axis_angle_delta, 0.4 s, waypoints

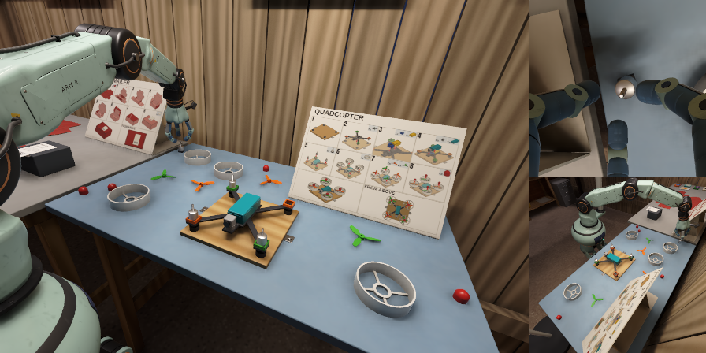R 679 291 69, 24 17 -96, -62 -73 -29, 34, tips 0 -25 147, 22 13 146, -22 13 147. Base. Camera -109 -419 406, 83 33 -45, 40 -92 7

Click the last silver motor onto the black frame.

position: 0.1 0.0 -4.7; rotation: -0.02 -0.05 -1.00 0.5; gripper: 3.4; thumb: 0.0 0.0 -0.1; index: 0.0 0.0 0.0; middle: 0.0 0.0 0.0
base: 0.0 0.0 0.0
